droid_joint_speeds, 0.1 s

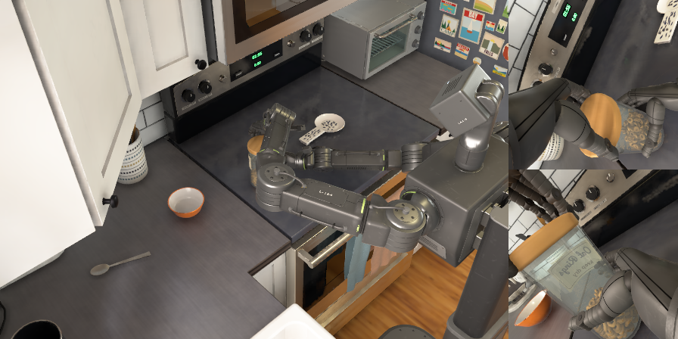R joints 46 5 -56 61 6 -7 116, 660 126 71, 22 96 -18, 97 -22 1, 79, tips 13 -6 104, 17 87 103, 4 85 106, -10 87 102, -23 85 87. L joints 96 32 -97 84 65 -58 32, 656 118 163, 11 18 -98, -91 42 -3, 81, tips 14 5 105, 19 -88 105, 3 -88 105, -11 -86 102, -24 -82 88. Torso joints 786. Camera -360 982 1293, 57 -46 -68, -66 -75 -4

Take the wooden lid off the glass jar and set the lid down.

[0.00, 0.00, 0.00, 0.00, 0.00, 0.00, 0.00, 0.25, 0.000, 0.019, -0.008, 0.005, -0.059, 0.013, 0.000, -0.085, -0.016, 0.000, -0.018, 0.000, 0.000, 0.000, 0.000, 0.00, 0.00, 0.00, 0.00, 0.00, 0.00, 0.00, 0.19, 0.000, 0.000, 0.000, 0.000, 0.000, 0.000, 0.000, 0.000, 0.000, 0.000, 0.000, 0.000, 0.000, 0.000, 0.000, 0.000]
